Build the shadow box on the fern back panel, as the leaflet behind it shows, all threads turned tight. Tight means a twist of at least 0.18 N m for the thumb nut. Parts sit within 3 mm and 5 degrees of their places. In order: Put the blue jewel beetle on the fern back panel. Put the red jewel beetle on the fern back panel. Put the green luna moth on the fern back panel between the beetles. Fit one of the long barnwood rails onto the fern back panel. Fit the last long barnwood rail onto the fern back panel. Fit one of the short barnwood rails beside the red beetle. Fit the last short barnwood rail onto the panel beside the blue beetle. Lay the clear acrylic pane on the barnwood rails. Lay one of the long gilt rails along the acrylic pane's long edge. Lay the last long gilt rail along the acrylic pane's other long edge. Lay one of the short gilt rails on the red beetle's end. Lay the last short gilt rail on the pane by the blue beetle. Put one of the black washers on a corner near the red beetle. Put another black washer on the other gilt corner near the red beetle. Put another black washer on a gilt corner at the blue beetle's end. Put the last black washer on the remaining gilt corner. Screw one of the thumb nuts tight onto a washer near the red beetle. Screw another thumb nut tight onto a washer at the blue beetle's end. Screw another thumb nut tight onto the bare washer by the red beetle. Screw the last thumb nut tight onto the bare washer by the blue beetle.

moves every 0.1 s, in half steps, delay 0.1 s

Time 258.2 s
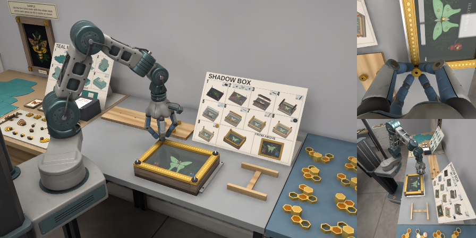C529 R476690567500600500401500484023t500479657i521500658m500520658r479500658e423581542

R500502500500596500500t500507497i487500494m500488494r511500495
R503500499500614500500t500513494i479500489m500481489r519500489
R503500499500620500500t500514493i478500488m500479488r521500488
R502500501500622500500
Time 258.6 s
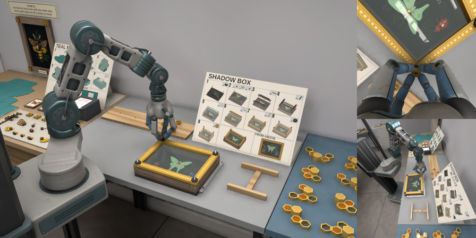C529 R476690567500600500414500550019t500480656i518500657m500518656r481500657e423581543

R501498498500622500500t500512494e496506500
R501498498500622500500
R501498498500622500500
R501500498502622501500
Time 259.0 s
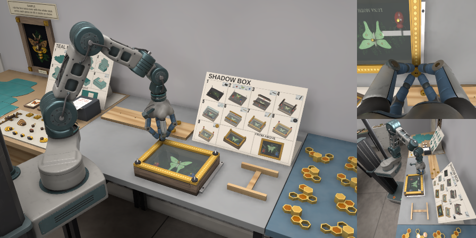C529 R476690567500600500485500599018t500481656i518500657m500518656r481500656e423582543

R501500498502622501500
R501498498500622500500
R499500497499622502500
R499500497500622500500e494506500
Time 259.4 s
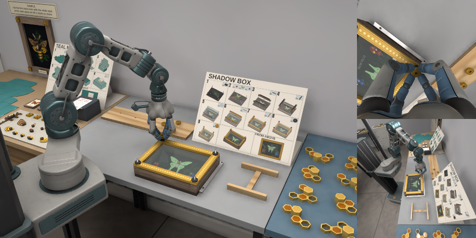C529 R476690567500600500567500574018t500481656i518500657m500518656r481500656e423582543

R499500497500622500500
R498498499500622500500
R498500499500622500500
R498500499500622500500
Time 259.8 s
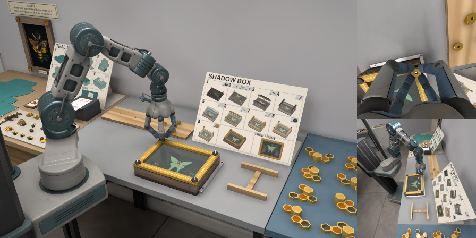C529 R476690567500600500600500494018t500481656i518500657m500518656r481500656e422583543

R498500499502622501500
R498500499502622501500
R498498499500622500500e492508499
R498498499500622500500
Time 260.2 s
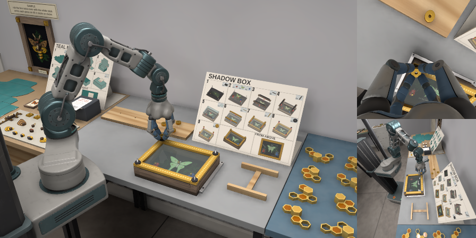C529 R476690567500600500558500419018t500481656i518500657m500518656r481500656e422583543

R500498500500622500500
R500500500500622500500
R499498502500622500500
R499498502500622500500
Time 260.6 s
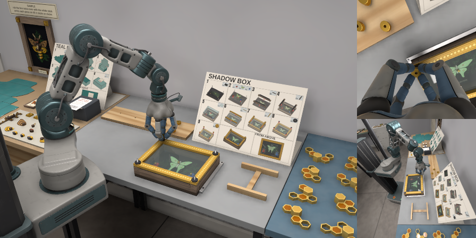C529 R476690567500600500473500404018t500481656i518500657m500518656r481500656e422584543

R500498500500614500500
R500498500500572500500i478501488m499480489r519501489
R500498500500528500500
Rt500509495i481501490m499483491r516501491
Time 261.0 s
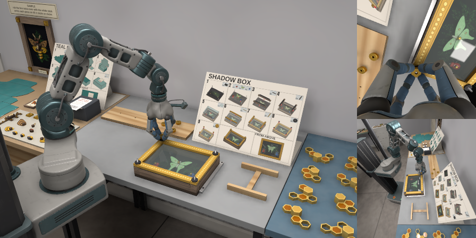C529 R476690567500600500420500439018t500481656i518500657m500518656r481500656e422584543

Rt500507497i485501492m499486493r513501494
Ri485501492m499486493r513501494
Ri485501492m499487493r513501493
Ri485501492m499487493r513501493
Ri485501492m499487493r513501493
Ri485501492m499487493r513501493
Ri485501492m499487493r513501493
Ri485501492m499487493r513501493
Ri485501492m499487493r513501494
Rt500504498i492501496m499493497r507501497
R501498503500498500500t500499500i501500500m500500501r500500501
R501498503500494500500t500498500i502500500m500502500r498500500
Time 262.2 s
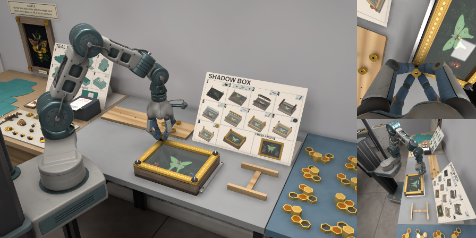C529 R476690567500600500420500440020t500480656i519500657m500518657r480500657e422584543

R502498501500486500500t500496500i504500500m500504500r496500500
R500498500500460500500m500503499
R500500500500420500500t500498500
R500500500500392500500i503500500m500502500r498500500e498500499
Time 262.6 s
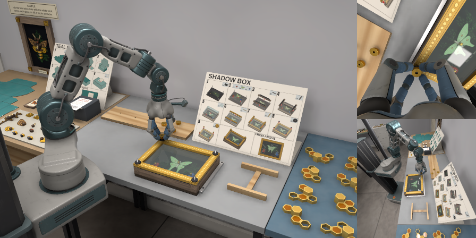C529 R476690567500600500435500424027t500476656i523500657m500522657r477500657e422584543

R500500500500382500500t500499500i503500500m500503500r498500500
R500500500500380500500t500499500
R500500500500378500500t500498501m500502500r498500500
R501500498500378500500e498502499
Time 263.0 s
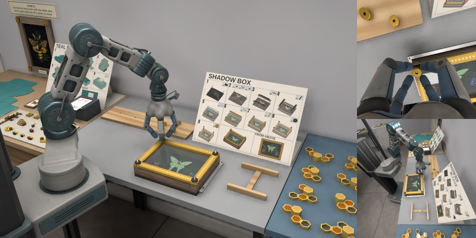C529 R476690567500600500515500401031t500475656i526500657m500525657r475500657e422583543

R500500500500378500500m500501501
R498500499500378500500r499500501
R501500498500378500500i501500500
R500500500500378500500
